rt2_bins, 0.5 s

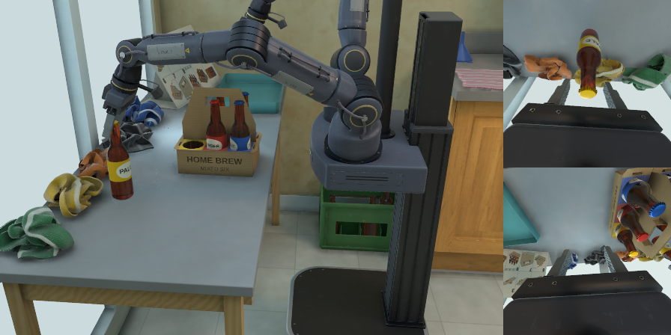R 415 -191 306, 38 -1 -93, 2 100 0, 65. L 712 243 206, 38 -1 -93, 3 100 0, 64. Base. Camera 177 1523 719, 11 -90 -43, -99 -12 -1

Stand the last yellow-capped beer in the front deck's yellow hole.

0 128 128 128 128 128 128 104 128 128 128 128 128 128 218 128 128 128
